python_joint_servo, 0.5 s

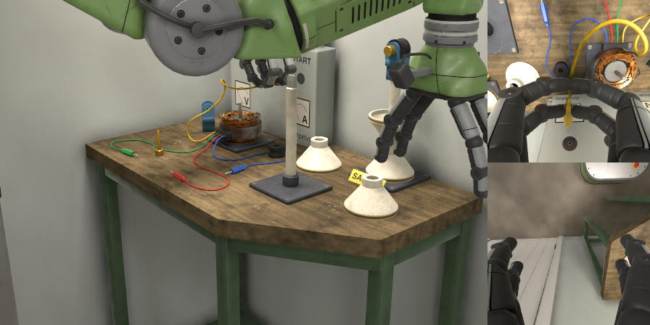R joints 23 -35 81 63 126 140 13, 404 -335 174, 0 0 -100, 0 100 0, 126, tips 18 -74 147, 18 74 147, -18 74 147, -18 -74 147. L joints 2 21 21 67 125 141 30, 579 216 145, 0 1 -100, 5 100 1, 0, tips 19 6 131, 18 -5 131, -18 -11 130, -18 11 130. Torso joints 804. Base. Camera -228 -788 451, 56 76 -34, 80 -60 -1
right.servo_j([0.403, -0.609, 1.415, 1.097, 2.199, 2.446, 0.225])
right.gripper.move(0.126)
right.move_thumb(0.018, -0.074, 0.147)
right.move_index(0.018, 0.074, 0.147)
right.move_middle(-0.018, 0.074, 0.147)
right.move_ring(-0.018, -0.074, 0.147)
left.servo_j([0.033, 0.361, 0.370, 1.175, 2.178, 2.460, 0.530])
left.gripper.move(0.000)
left.move_thumb(0.019, 0.006, 0.131)
left.move_index(0.018, -0.005, 0.131)
left.move_middle(-0.018, -0.011, 0.130)
left.move_ring(-0.018, 0.011, 0.130)
torso.move(0.804)
base.move(0.000, 0.000, 0.000)

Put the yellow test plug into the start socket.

right.servo_j([0.404, -0.610, 1.415, 1.098, 2.199, 2.446, 0.224])
left.servo_j([0.028, 0.426, 0.313, 1.141, 2.237, 2.393, 0.631])
left.move_thumb(0.019, -0.015, 0.113)
left.move_index(0.018, 0.026, 0.102)
left.move_middle(-0.018, 0.019, 0.105)
left.move_ring(-0.018, -0.019, 0.105)
